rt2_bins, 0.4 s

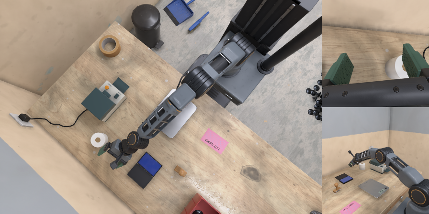R 811 -130 995, 80 -29 -53, 0 -88 48, 94. Camera 605 3 1967, -13 -11 -99, -65 76 0

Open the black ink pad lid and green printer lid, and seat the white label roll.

0 122 75 122 192 124 55 0
